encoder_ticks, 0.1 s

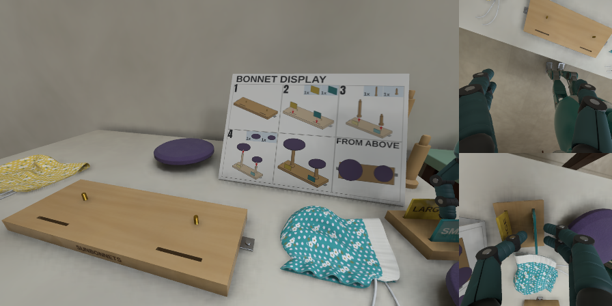R joints 67 83 -67 109 89 -75 -137, 413 -355 61, -6 1 -100, -100 4 6, 26, tips 0 -22 146, 12 21 147, -12 21 147. L joints 10 132 18 111 -47 85 -59, 351 344 354, 0 0 -100, 1 -100 0, 126, tips 0 75 145, 12 -74 147, -12 -74 147. Torso joints 461. Base. Head 0 23. Camera 199 0 264, 92 0 -40, 0 -100 0
2814,2996,1280,3284,3056,1193,493,26,0,-22,146,12,21,147,-12,21,147,2161,3546,2254,3310,1509,3020,1374,126,0,75,145,12,-74,147,-12,-74,147,461,0,0,2048,2049,2313

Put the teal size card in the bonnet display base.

2805,2987,1276,3277,3045,1203,493,25,0,-22,146,12,21,147,-12,21,147,2161,3546,2254,3310,1509,3020,1374,126,0,75,145,12,-74,147,-12,-74,147,461,0,0,2048,2050,2313
